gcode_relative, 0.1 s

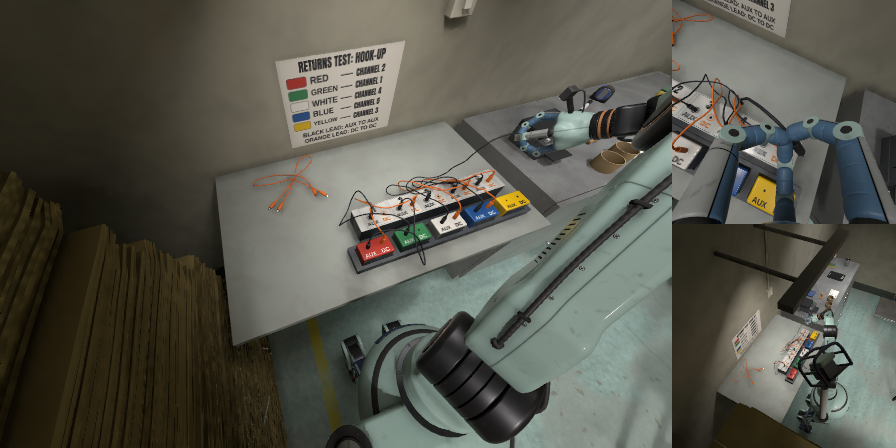R 393 -459 1100, 72 25 -65, 11 -96 -24, 0, tips 0 -1 132, 10 6 132, -8 6 131. Base. Camera 39 189 1503, 51 -17 -85, -31 -95 0

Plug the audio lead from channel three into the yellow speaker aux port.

G91 G1 X-11.8 Y-3.4 Z-1.6 A2.6 B-0.4 C-3.1 S9.5
